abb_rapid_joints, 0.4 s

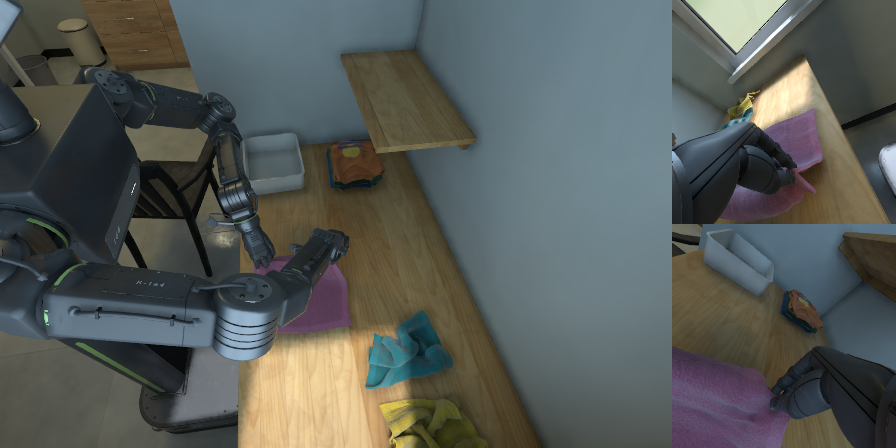R joints 79 14 -117 75 92 -21 -8, 527 46 88, 1 0 -100, 37 93 0, 0, tips 13 30 105, 18 44 106, 3 43 106, -10 38 102, -24 40 92. L joints 43 45 -87 124 32 -49 21, 328 34 87, 0 0 -100, -41 91 0, 0, tips 10 -33 104, 19 -42 106, 1 -42 105, -10 -38 102, -23 -40 92. Torso joints 811. Base. Camera 463 -461 864, 9 62 -78, 99 -13 2
T_ROB_R: MoveAbsJ [79.0,14.0,-117.5,74.8,92.1,-21.2,-8.3], vmax, fine, tool0;
T_ROB_R: g_MoveTo 0.3;
T_ROB_R: Set_thumb [12.5,30.4,105.2];
T_ROB_R: Set_index [18.0,43.9,106.0];
T_ROB_R: Set_middle [3.1,42.6,106.4];
T_ROB_R: Set_ring [-10.1,38.3,102.4];
T_ROB_R: Set_little [-23.6,39.6,91.8];
T_ROB_L: MoveAbsJ [42.6,45.0,-87.2,124.3,32.4,-48.6,20.6], vmax, fine, tool0;
T_ROB_L: g_MoveTo 0.0;
T_ROB_L: Set_thumb [9.6,-32.7,104.5];
T_ROB_L: Set_index [18.6,-42.0,105.5];
T_ROB_L: Set_middle [1.4,-41.6,105.1];
T_ROB_L: Set_ring [-10.4,-38.1,102.4];
T_ROB_L: Set_little [-23.5,-40.2,91.9];
Set_torso [811.4];
Set_base [0.0,0.0,0.0];

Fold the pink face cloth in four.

T_ROB_R: MoveAbsJ [82.6,20.8,-117.8,81.5,94.3,-22.0,-10.9], vmax, fine, tool0;
T_ROB_R: g_MoveTo 0.0;
T_ROB_R: Set_thumb [17.4,68.0,83.4];
T_ROB_R: Set_index [15.0,21.3,93.8];
T_ROB_R: Set_middle [4.5,29.8,99.0];
T_ROB_R: Set_ring [-10.0,38.2,102.4];
T_ROB_R: Set_little [-23.6,39.5,91.8];
T_ROB_L: MoveAbsJ [44.2,39.0,-85.9,125.4,32.4,-55.3,23.8], vmax, fine, tool0;
T_ROB_L: g_MoveTo 0.5;
T_ROB_L: Set_thumb [17.8,-68.1,84.0];
T_ROB_L: Set_index [14.8,-20.5,93.6];
T_ROB_L: Set_middle [4.1,-32.6,100.3];
T_ROB_L: Set_ring [-10.4,-38.2,102.5];
T_ROB_L: Set_little [-23.4,-40.7,91.8];
Set_base [-0.1,0.0,0.0];
